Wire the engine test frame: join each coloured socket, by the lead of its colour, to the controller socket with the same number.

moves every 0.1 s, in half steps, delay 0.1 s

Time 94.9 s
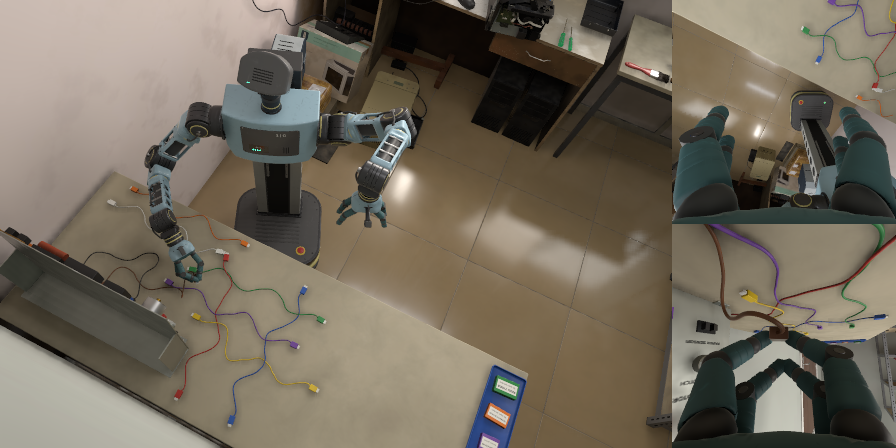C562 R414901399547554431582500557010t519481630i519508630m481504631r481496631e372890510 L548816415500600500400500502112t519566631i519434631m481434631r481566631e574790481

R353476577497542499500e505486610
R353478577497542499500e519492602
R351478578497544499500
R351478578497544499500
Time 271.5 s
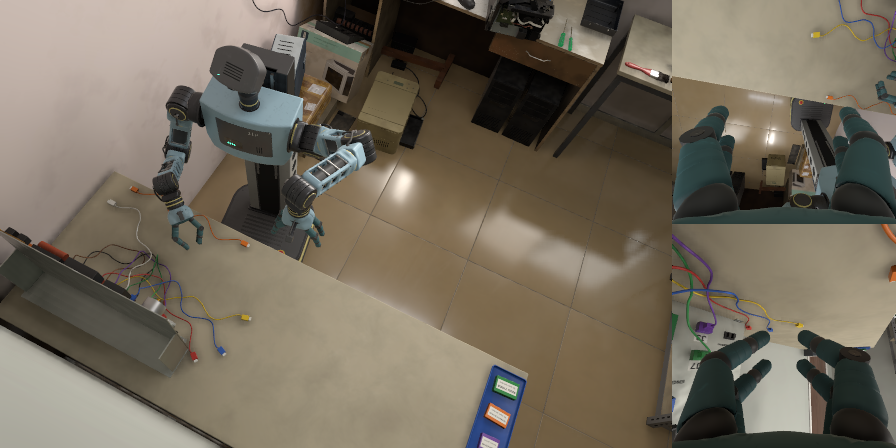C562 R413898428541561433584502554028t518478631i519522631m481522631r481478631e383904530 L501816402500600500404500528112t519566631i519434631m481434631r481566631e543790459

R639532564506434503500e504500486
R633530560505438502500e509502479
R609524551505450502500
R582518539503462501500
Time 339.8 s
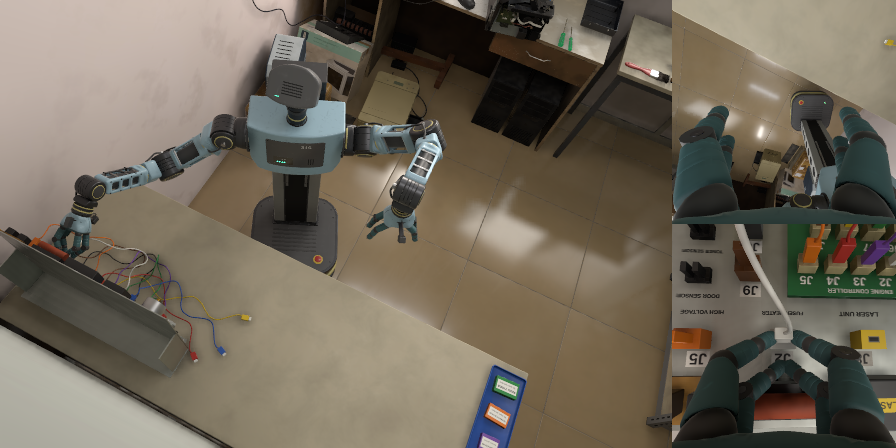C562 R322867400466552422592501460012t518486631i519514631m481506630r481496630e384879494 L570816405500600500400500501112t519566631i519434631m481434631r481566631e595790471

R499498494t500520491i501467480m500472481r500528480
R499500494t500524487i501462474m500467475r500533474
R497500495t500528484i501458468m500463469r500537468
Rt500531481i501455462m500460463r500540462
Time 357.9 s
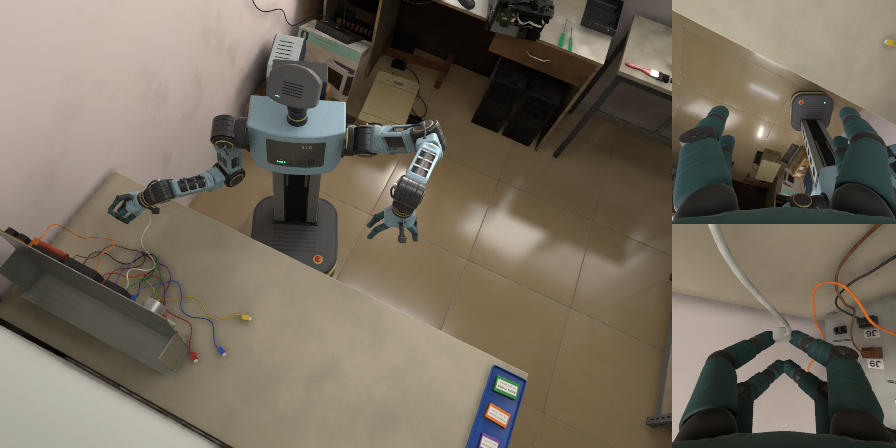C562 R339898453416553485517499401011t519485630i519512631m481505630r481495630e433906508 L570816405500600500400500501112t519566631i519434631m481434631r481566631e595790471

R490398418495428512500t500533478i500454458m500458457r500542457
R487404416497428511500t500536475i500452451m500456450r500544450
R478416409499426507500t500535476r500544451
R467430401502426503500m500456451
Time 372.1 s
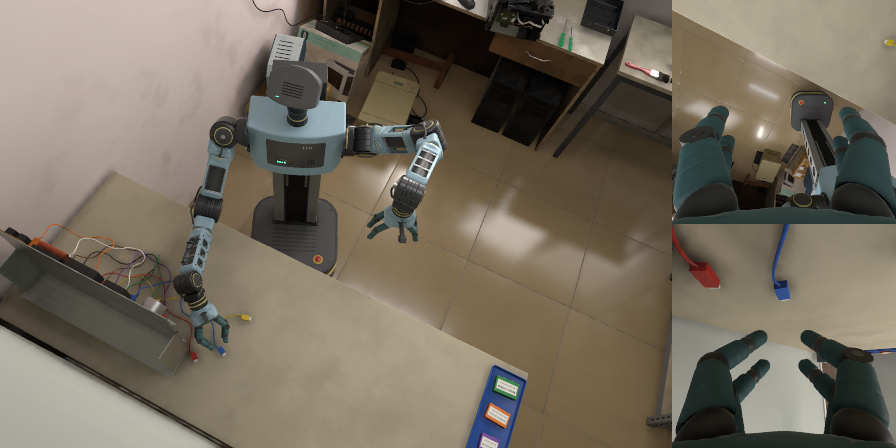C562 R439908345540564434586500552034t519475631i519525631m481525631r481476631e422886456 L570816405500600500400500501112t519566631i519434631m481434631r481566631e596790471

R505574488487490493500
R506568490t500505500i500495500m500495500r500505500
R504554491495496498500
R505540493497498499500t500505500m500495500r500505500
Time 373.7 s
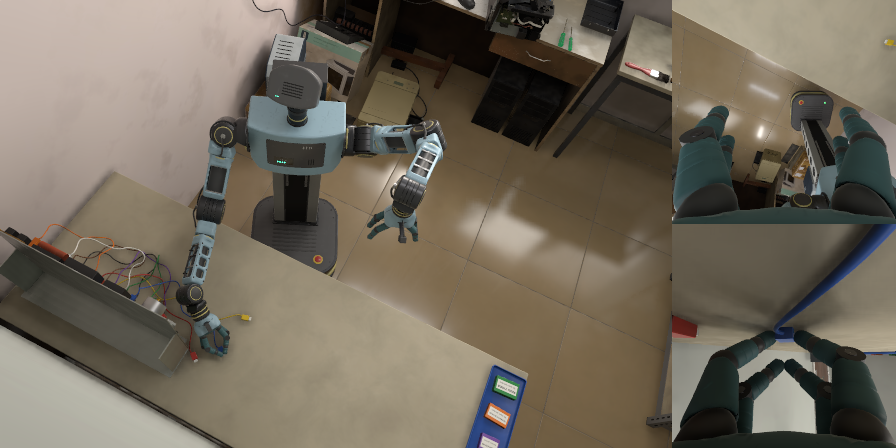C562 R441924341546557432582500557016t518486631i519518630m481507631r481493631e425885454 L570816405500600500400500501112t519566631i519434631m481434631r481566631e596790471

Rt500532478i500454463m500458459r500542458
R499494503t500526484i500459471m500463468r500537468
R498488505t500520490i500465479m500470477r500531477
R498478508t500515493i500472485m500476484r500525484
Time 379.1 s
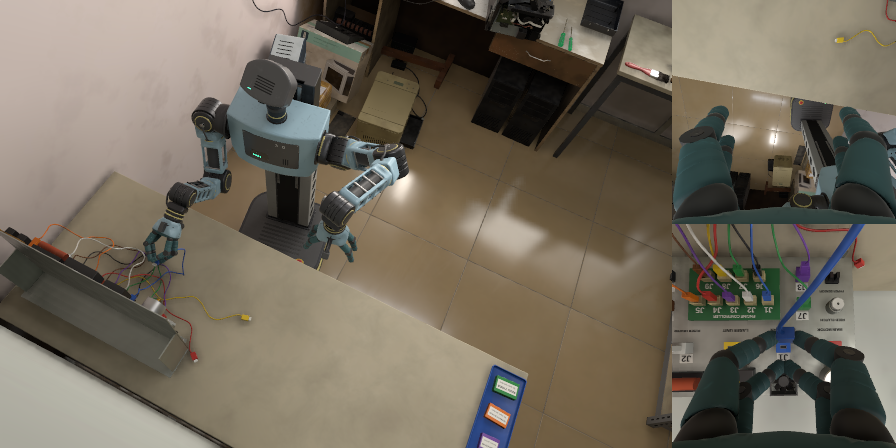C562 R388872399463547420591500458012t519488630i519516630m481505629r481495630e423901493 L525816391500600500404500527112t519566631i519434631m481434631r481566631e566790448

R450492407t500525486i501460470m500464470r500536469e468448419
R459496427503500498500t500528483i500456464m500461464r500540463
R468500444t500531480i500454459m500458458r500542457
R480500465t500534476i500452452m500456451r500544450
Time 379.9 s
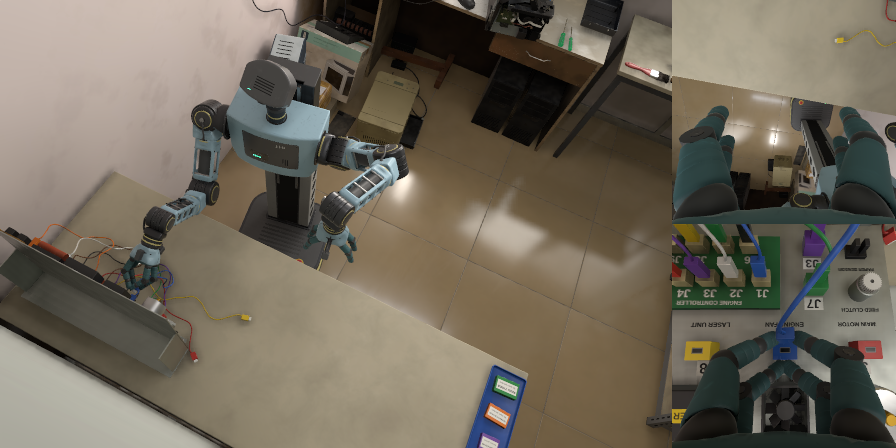C562 R377871378464553423591500458011t518488629i519515630m481504629r481496630e416890476 L525816391500600500404500527112t519566631i519434631m481434631r481566631e566790448

Rt500520491i501465477m500470477r500531476
R497494499499500498500t500514495i501471484m500476485r500525484
R493484495497500495500t500515494m500476484
R490478490
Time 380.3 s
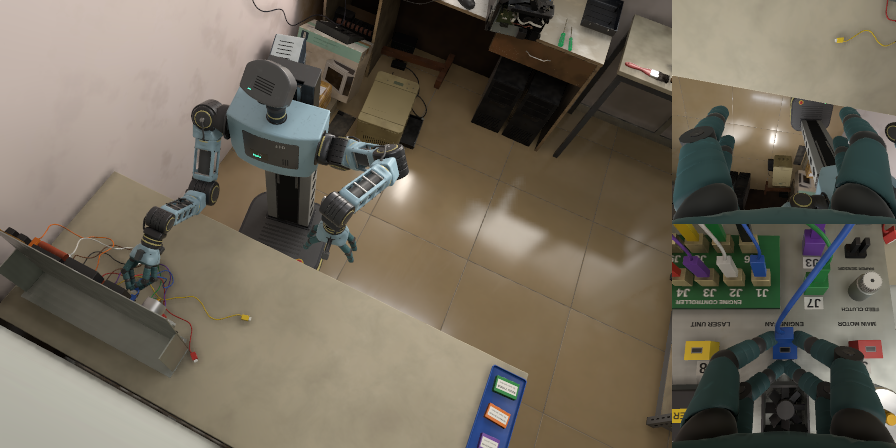C562 R377870377465553423591500458012t518487631i519515630m481505630r481495630e415890476 L525816391500600500404500527112t519566631i519434631m481434631r481566631e566790448

R489480485497500495500
R488486484
R489494485
R492496491t500517492i500473484
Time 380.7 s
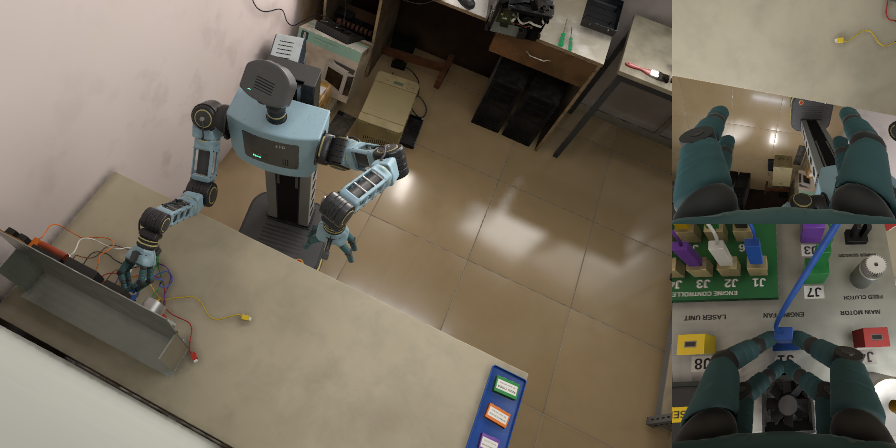C562 R376868374466553422591497458012t518487631i519514630m481505630r481495630e414888473 L525816391500600500404500527112t519566631i519434631m481434631r481566631e566790448

R495498496
R496498498
R496500498t500521490i500468480m500471479r500530478
Rt500525486i500464475m500466473r500535472
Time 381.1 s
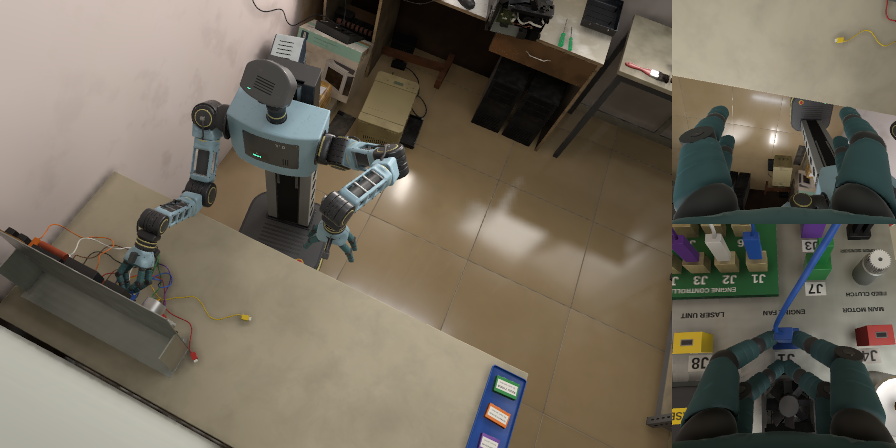C562 R375867373466553422591497458012t518487631i519514629m481505630r481495630e414887472 L525816391500600500404500527112t519566631i519434631m481434631r481566631e566790448

R498500497t500528483i500460469m500463467r500538466
Rt500531480i500457463m500460461r500541460
Rt500534477i500454457m500457455r500543454
R497500499t500535476i500453454m500457452r500544451
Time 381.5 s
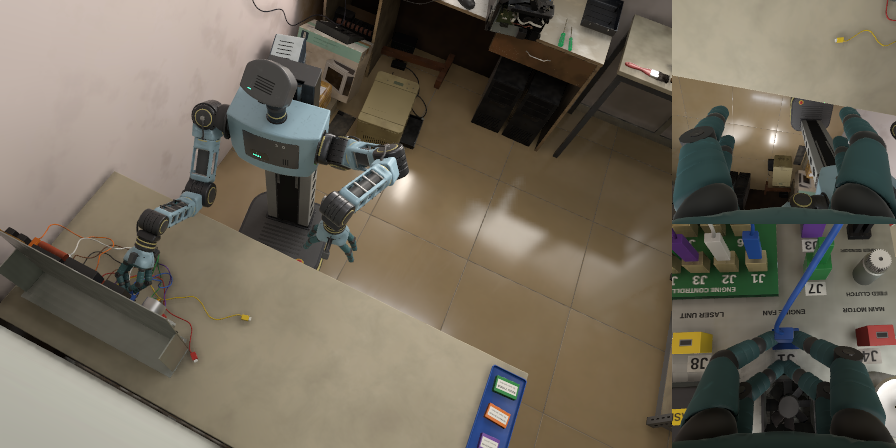C562 R375867373466553422591497458011t518487630i519514629m481504629r481495630e413886472 L525816391500600500404500527112t519566631i519434631m481434631r481566631e566790448

hold
R496500498t500535475
R494502494497500499500
R490504487496498500500
R488504484
R488506479495498503500
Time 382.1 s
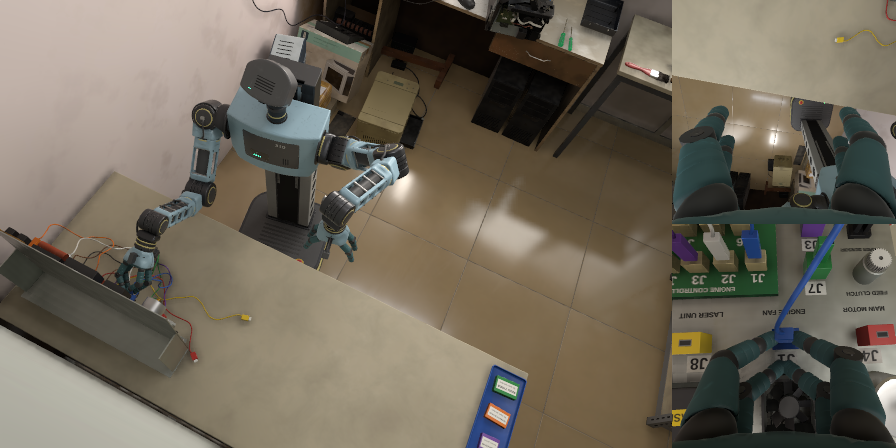C562 R375868373467553422591496458010t518488630i519514629m481504629r481495630e413886472 L525816391500600500404500527112t519566631i519434631m481434631r481566631e566790448

R488506479497498502500
R489508481t500535474i500453457m500457452
hold
hold
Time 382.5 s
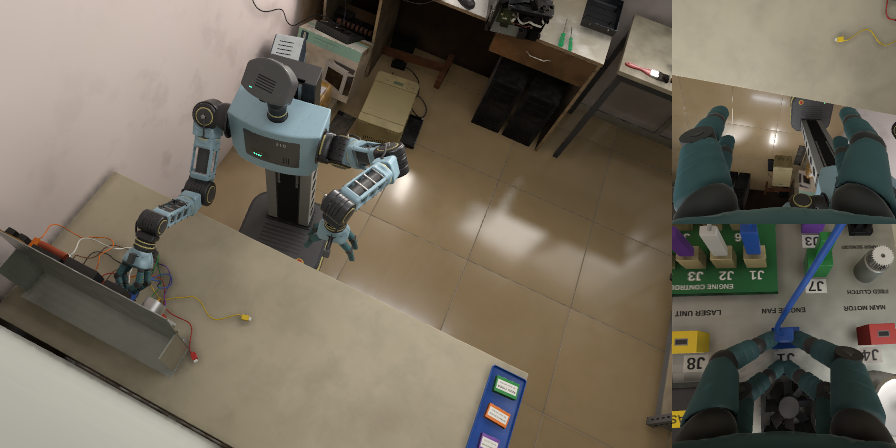C562 R374867372467552421591496460010t518488629i519514629m481504629r481495630e412886472 L525815392500600500404500527112t519566631i519434631m481434631r481566631e566790448

hold
hold
hold
R495504496500502500500t500529481i500455464m500460461r500541460
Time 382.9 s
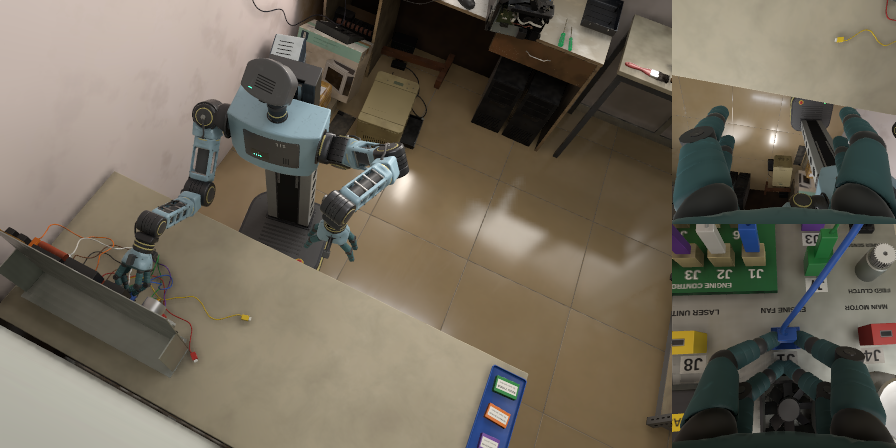C562 R374867371468552421592496460010t518490628i519516630m481504629r481495630e412886471 L525816391500600500404500527112t519566631i519434631m481434631r481566631e566790448

R500502500502504499500t500513494i500477489m500479487r500521487
R501500502t500499500i500501500m500501500r500499500
R502498503t500497500i500503500m500503500r500497500
R503498505t500497500i500503500m500503500r500497500
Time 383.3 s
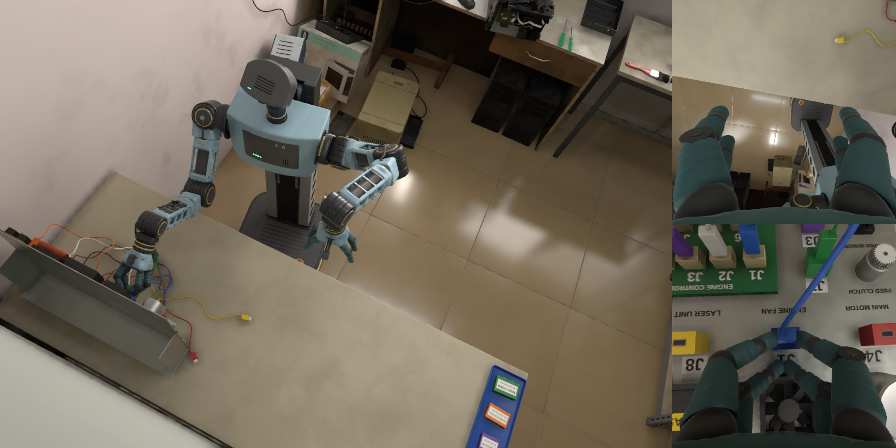C562 R374867371467553422591496458014t518488628i519518630m481506630r481493630e413885471 L525816390500600500404500527112t519566631i519434631m481434631r481566631e566790448

Ri500502500
R503498505
R504498507i500498500
R510496522501500502500i500496500
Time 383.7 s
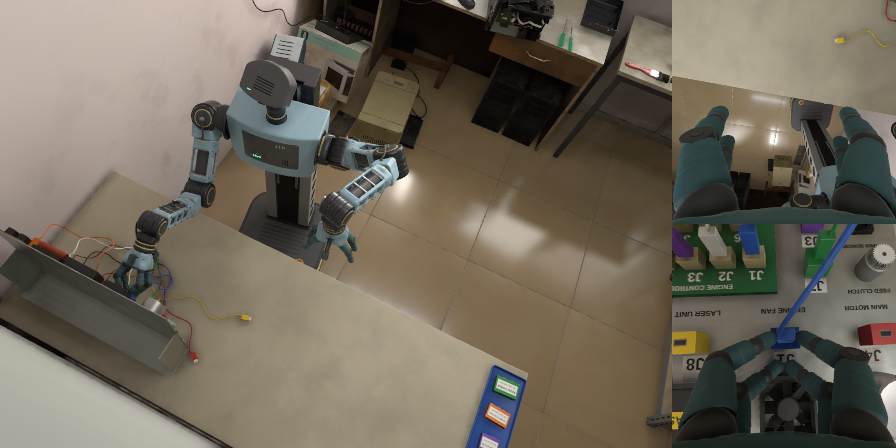C562 R375867372466553422591496458019t518485628i519520630m481508630r481491630e413886471 L525816391500600500404500527112t519566631i519434631m481434631r481566631e566790448

R521492541500498504500t500494501i500501500m500509500r500491500
R537488573495488507500t500489502i500505501m500515501r500485501e518542545
R550488600487474510500i500506501m500514501r500486501e521560573
R560488627480458509500t500496502e519574602
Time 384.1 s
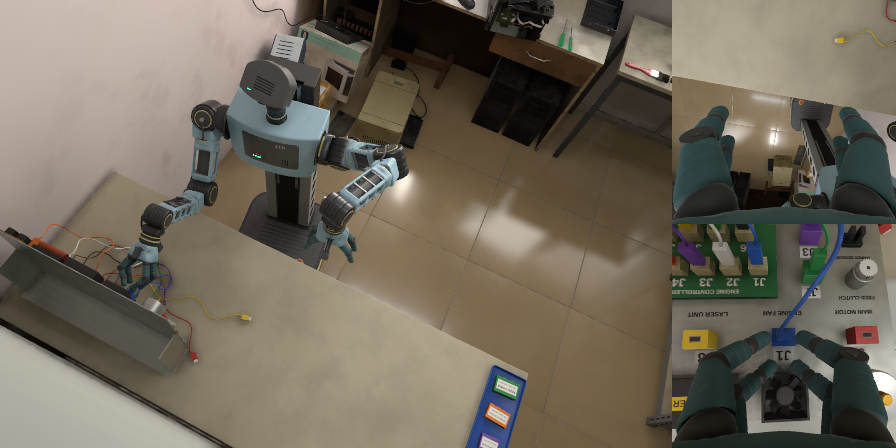C562 R379866379468551420592498461028t518477630i519521630m481518630r481482631e414889475 L525816390500600500404500527112t519566631i519434631m481434631r481566631e566790448

R569492638475448509500i500503500m500505500e513572621
R588508623482440508500m500503500r500498500e511560618
R609528590493434504500i500501500e509542601
R622550537505432504500e502520561
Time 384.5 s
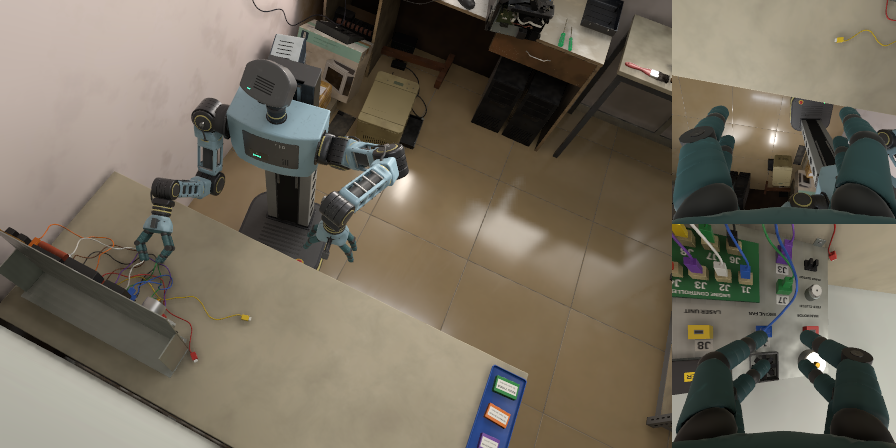C562 R391866400491539408599500490033t518475631i519525631m481525631r481476631e417901493 L525816391500600500404500527112t519566631i519434631m481434631r481566631e566790448

R627568488515434506500e495506524
R626578454518434508500e490496490
R627582440521436509500e486488467
R625582436519436510500e487482452
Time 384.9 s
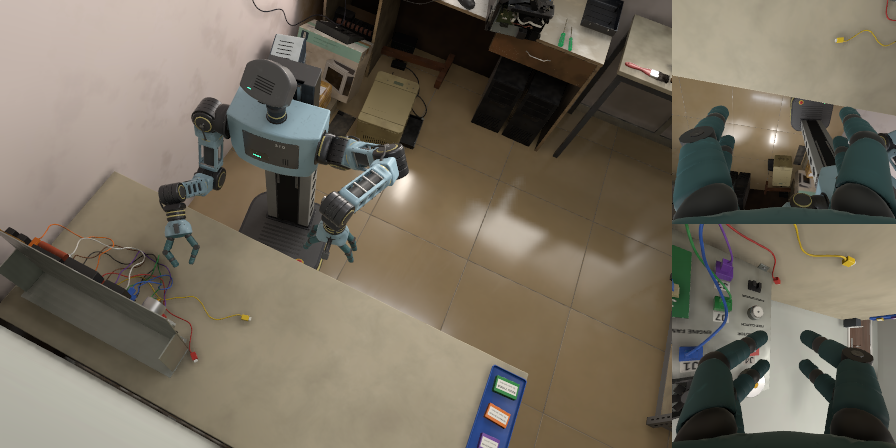C562 R413877399523546414596503527033t518476631i519525631m481525631r481475631e417904500 L525816391500600500404500527112t519566631i519434631m481434631r481566631e566790448

R625582436519436510500t500499500e490476441
R625582436519436510500e495468430
R624582435519438510500e499460418
R615580428519438510500e504446406
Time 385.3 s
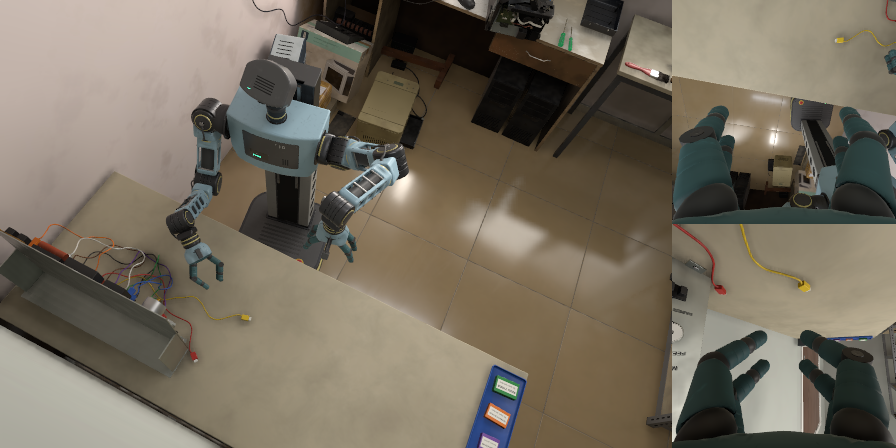C562 R435891388548557434580503560034t518475631i519525631m481525631r481475631e416900492 L525816391500600500404500527112t519566631i519434631m481434631r481566631e566790448

R604574423517440509500
R576558427510450506500
R549542440505464504500
R523522464501480502500
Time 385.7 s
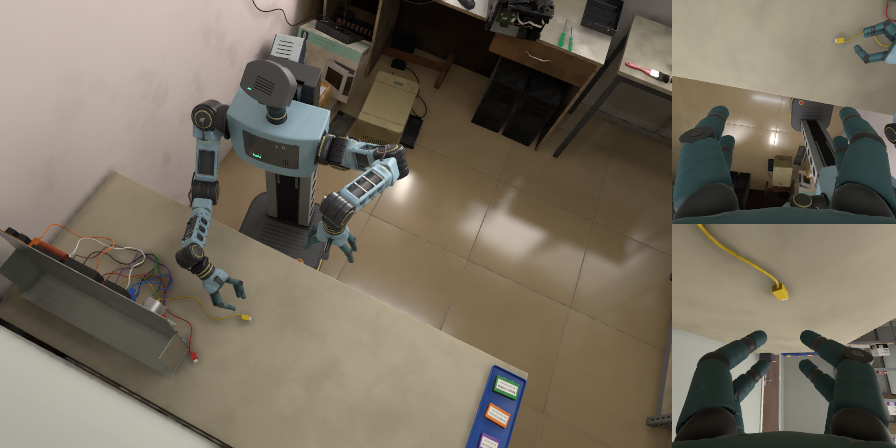C562 R452904376563565458556500583034t518475631i519525631m481525631r481475631e417890475 L525816390500600500404500527112t519566631i519434631m481434631r481566631e566790448

R509508483
hold
hold
hold
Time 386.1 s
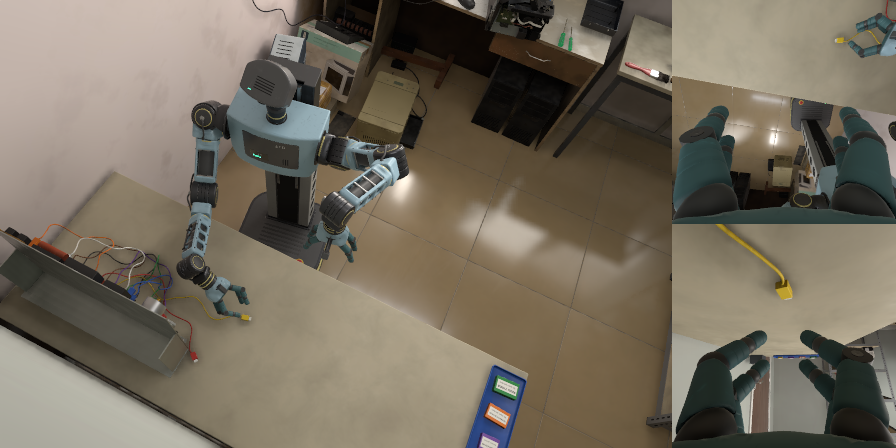C562 R454906373566565462550500586034t518475631i519525631m481525631r481475631e418884469 L525816391500600500404500527112t519566631i519434631m481434631r481566631e566790448

R503514501499496498500
R506532499497494495500
R510554494495490491500
R512570493491488489500
R514572492491490489500
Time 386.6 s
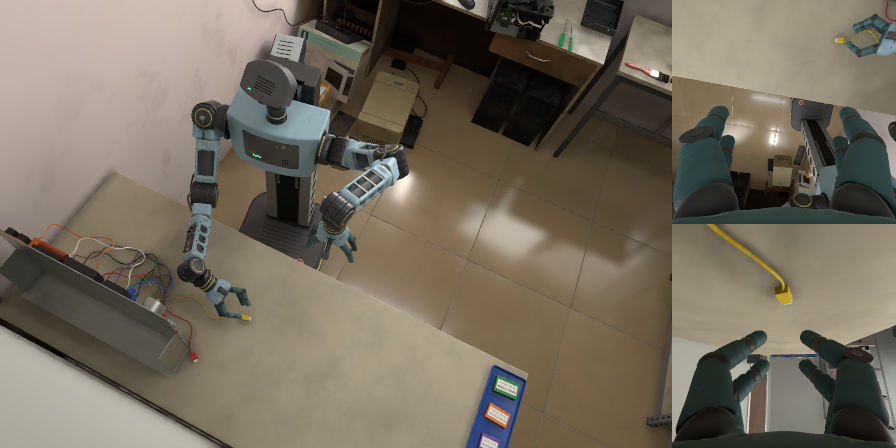C562 R455910372568563463548500588034t518475631i519525631m481525631r481475631e418884469 L525816391500600500404500527112t519566631i519434631m481434631r481566631e566790448

R515564494495492491500t500506500i500495500m500496500r500505500
R513550495497496495500
R510538497t500506500m500496500r500505500
R504522500t500506500i500495500m500496500r500505500
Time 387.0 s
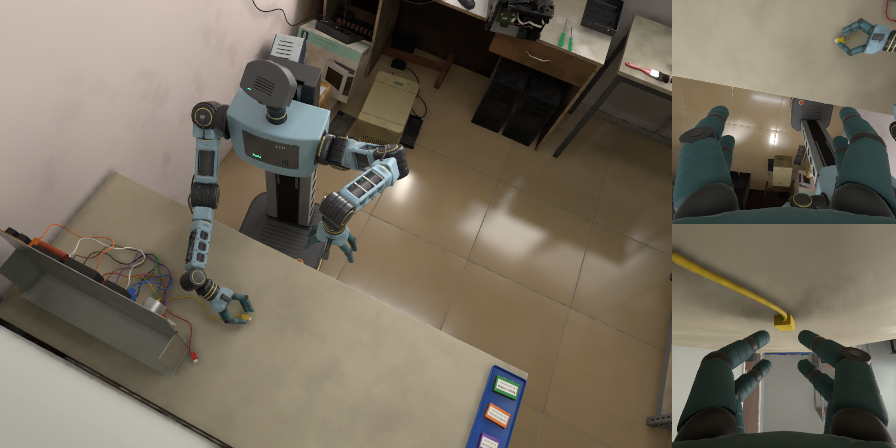C562 R458922371574558465543500590027t518479631i519522631m481523631r481478631e419881466 L525816390500600500404500527112t519566631i519434631m481434631r481566631e566790448

Rt500506500m500496500r500505500
Rt500506500i500496500m500496500r500505500
Rt500506500i500495500m500496501r500505500
Rt500501499i500499500m500496500r500505500
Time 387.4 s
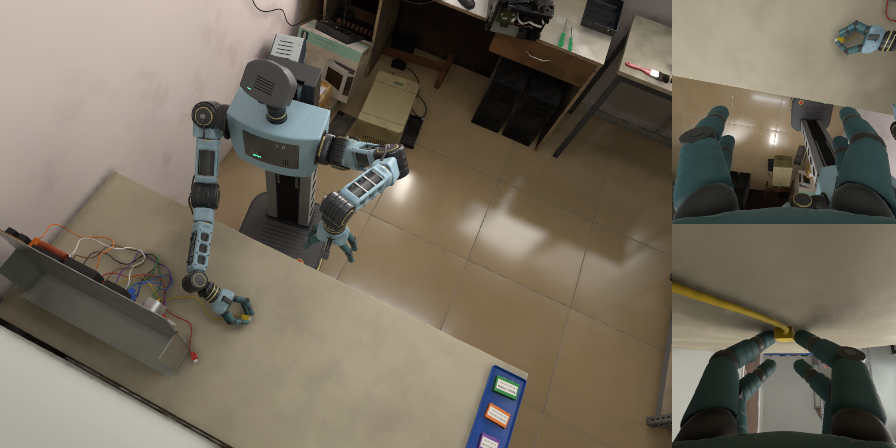C562 R459924370574557465543500590017t518485632i519518631m481518631r481484631e420880465 L525816391500600500404500527112t519566631i519434631m481434631r481566631e566790448

Rm500496500r500505500
R499500503m500495500r500505500
Rm500495500r500505500
Rm500495500r500505500
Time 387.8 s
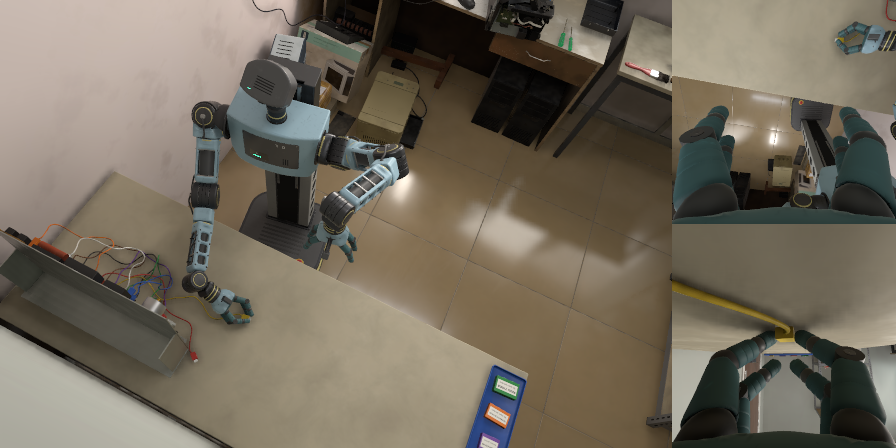C562 R459924370574558465543500590017t518486631i519518631m481514631r481490631e420879465 L525816391500600500404500527112t519566631i519434631m481434631r481566631e566790448

Rm500495500r500505500
R499498503m500495500
Rm500495500
Rt500507497i500487496m500489495r500512494
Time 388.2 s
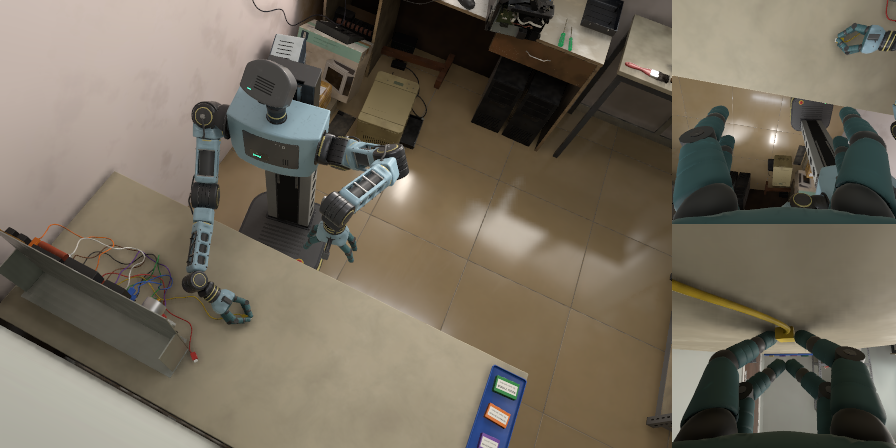C562 R459924370574558465543500590017t518486631i519518631m481508631r481494631e420880465 L525816391500600500404500527112t519566631i519434631m481434631r481566631e566790448

R499496503t500522488i500465480m500468477r500533475
R497488506t500533478i500453462m500457457r500544455
R495478507t500527484i500459471m500462467r500539465
R491462508t500521489i500465478m500468476r500533474
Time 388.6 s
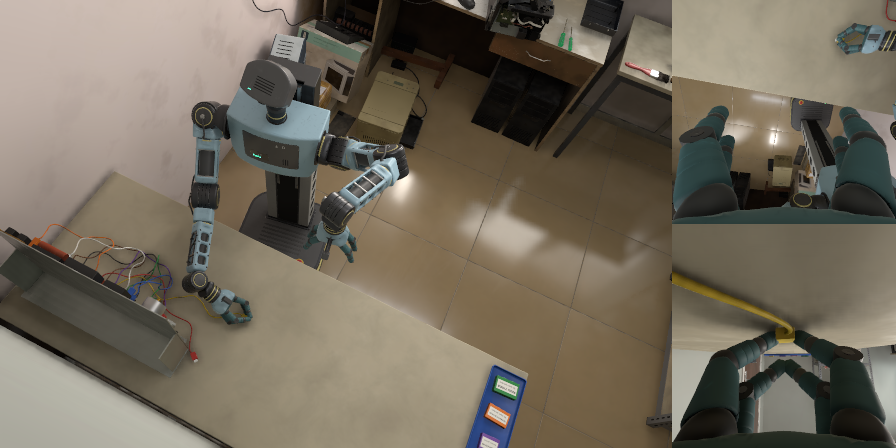C562 R459924370574558465543500590011t518489629i519516631m481505630r481496630e420880465 L525816390500600500404500527112t519566631i519434631m481434631r481566631e566790448

R489452509t500515493i500472485m500475483r500527482
R487450510
R489456509
R492472507t500520490i500466480m500469478r500532476
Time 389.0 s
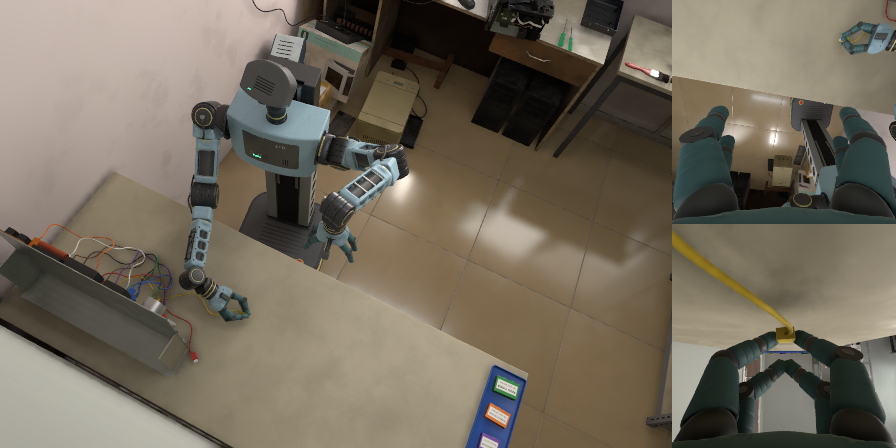C562 R457917371574558465543500590012t518488629i519516631m481506630r481496630e419882467 L525816391500600500404500527112t519566631i519434631m481434631r481566631e566790448

Rt500516493i500471485m500474483r500527482
R499494503
hold
hold
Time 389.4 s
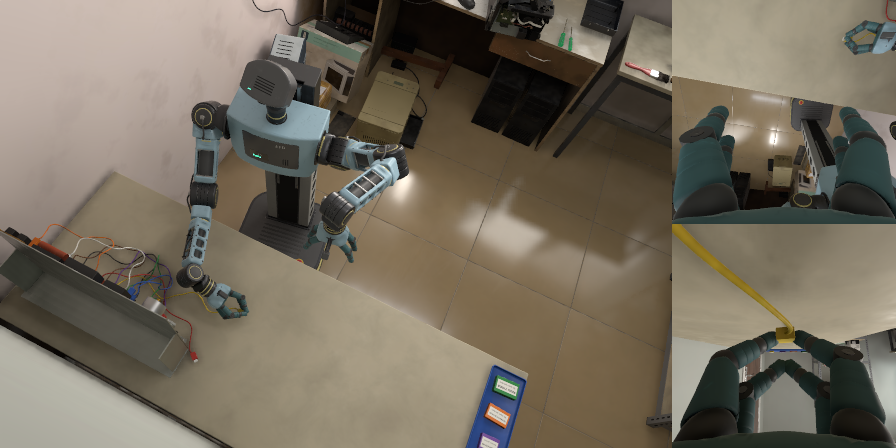C562 R456914371574558465543500590012t518488629i519516631m481506630r481496630e418883468 L525816391500600500404500527112t519566631i519434631m481434631r481566631e566790448

hold
R490486519500508500500
R476470539499518498500
R450450565499534498500
R424436585496544498500t500520490i500466479m500469477r500532476e491582606
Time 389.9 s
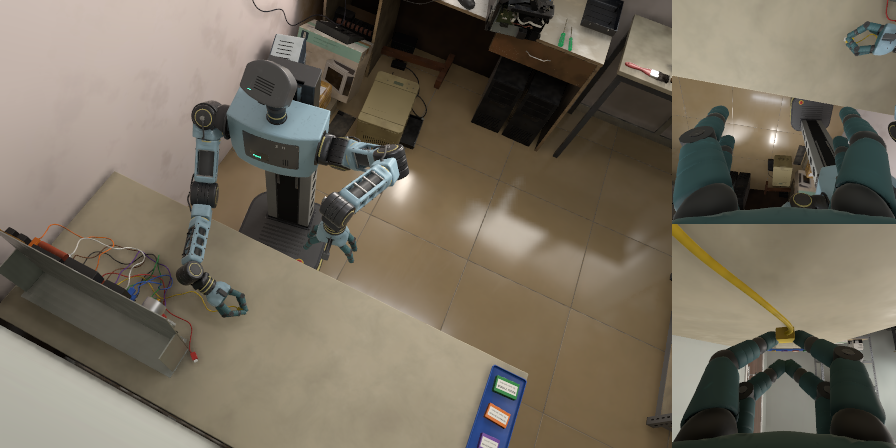C562 R455912373572558462546500589012t518488629i519516631m481506630r481496630e418886471 L525816390500600500404500527112t519566631i519434631m481434631r481566631e566790448

R397434590496552498500t500524487i500462474m500465472r500536470e489574610
R379438587495556496500t500527484i500458468m500461466r500540464e489558603
R366442580495556496500t501530480i500454462m500458459r500542457e486542593
R362444578494556497500t501533477i500452456m500456453r500544451e487530583
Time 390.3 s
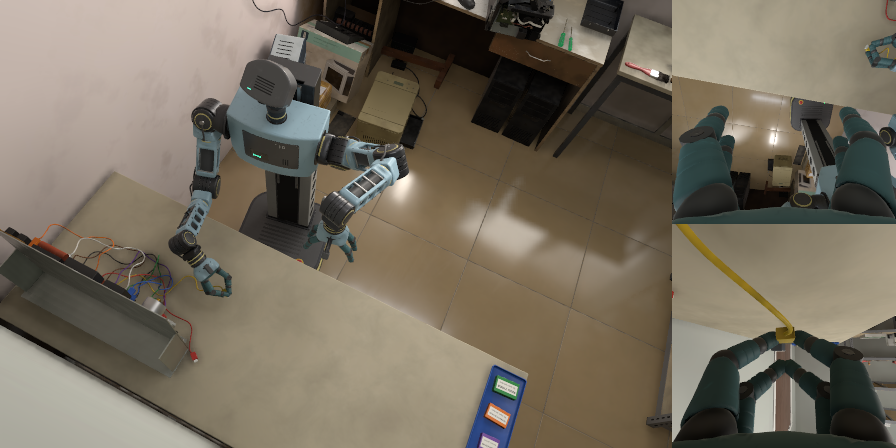C562 R440901386559556442569501572011t518488629i519516631m481506630r481496630e415899489 L525816391500600500404500527112t519566631i519434631m481434631r481566631e566790448

R362446576494556497500t500534476i500451453m500455450r500545448e490524572
R361446574494558497500t499533476i500451452e494518563
R361446574494558497500e496514553
R361446574494558497500e497508543
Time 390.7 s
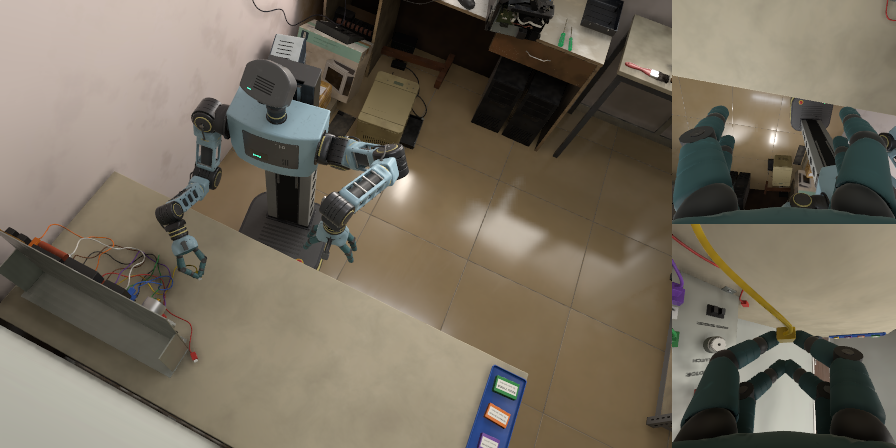C562 R416892398538552424589502546011t518489629i519516630m481505630r481497630e413904502 L525816391500600500404500527112t519566631i519434631m481434631r481566631e566790448

R361448574495558498500e496506534
R362448573495558498500e495502524
R360446570495558498500e491500512
R361446563494558497500e485498497
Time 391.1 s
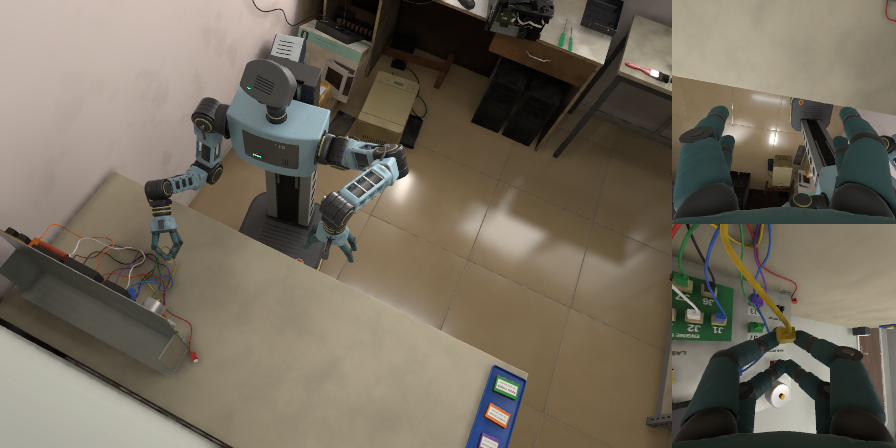C562 R392883410512549414599501514010t518489629i519516631m481505630r481497630e413905509 L525816391500600500404500527112t519566631i519434631m481434631r481566631e566790448

R359446531495560498500e476490470
R365450493497562499500e467482438
R383458440503560498500t501533477e461466403
R405468402510556497500e462450384
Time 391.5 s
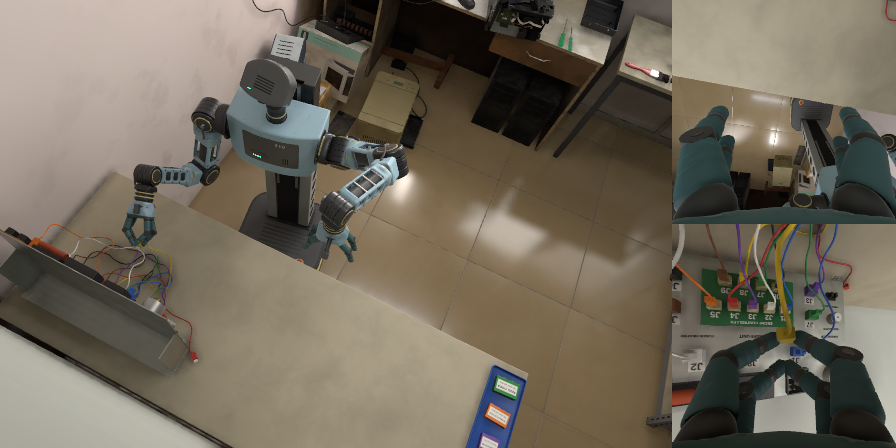C562 R368874416483547413598499481010t518489629i519516631m481505630r481497630e409904505 L525816391500600500404500527112t519566631i519434631m481434631r481566631e566790448

R431480390511542499500e467446390
R446488400509526500500e474448414
R458496422
R467498441500506500500
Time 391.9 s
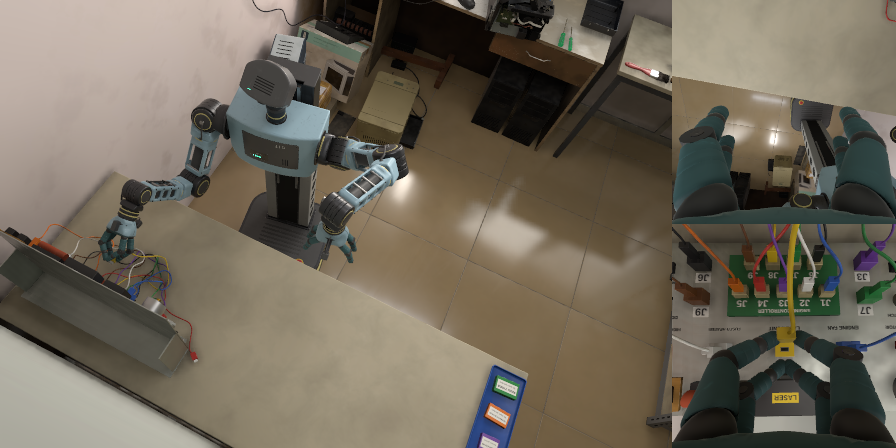C562 R354871399463552423590500456010t519489629i519516631m481505630r481497630e403896488 L525816390500600500404500527112t519566631i519434631m481434631r481566631e566790448

R480500465
R490500483
hold
Rt500529482i500453459m500458458r500542456
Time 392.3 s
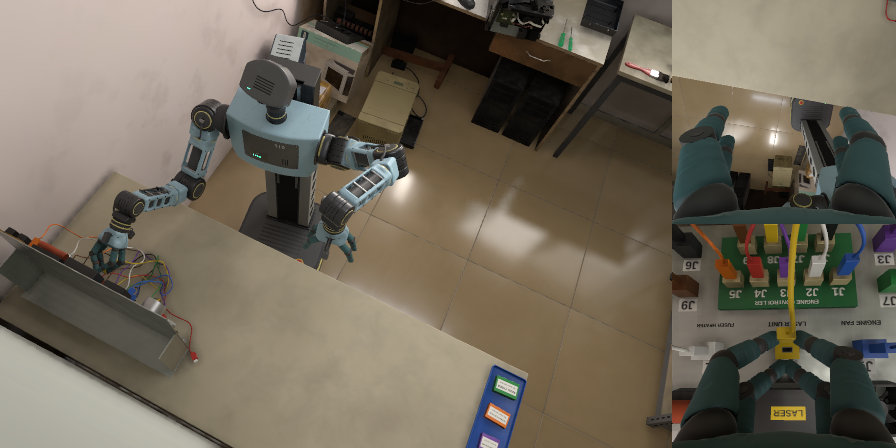C562 R350871391461552424589500454010t519489629i519516631m481505630r481497630e401892483 L525816391500600500404500527112t519566631i519434631m481434631r481566631e566790448

Rt500524487i500458468m500462468r500538466
Rt500519491i500464476m500468476r500533474
Rt500514494i500471483m500475483r500526482
hold
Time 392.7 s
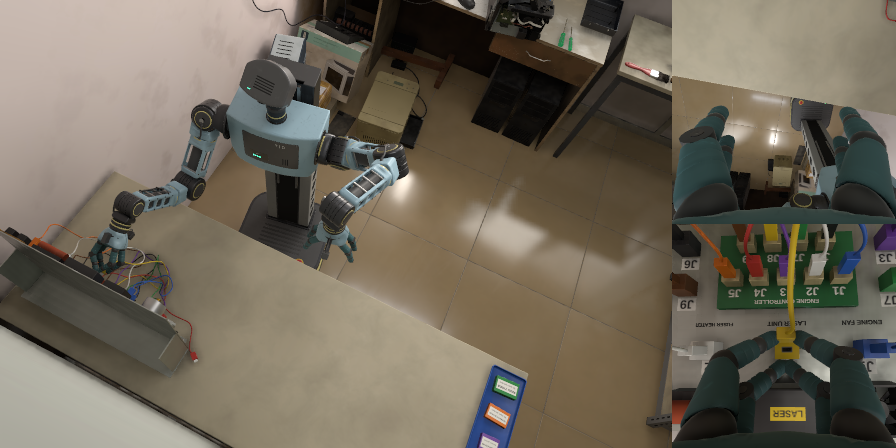C562 R350871391461552424589500454011t519488629i519516631m481506630r481496630e401892483 L525816391500600500404500527112t519566631i519434631m481434631r481566631e566790448

hold
hold
hold
hold
R498488497
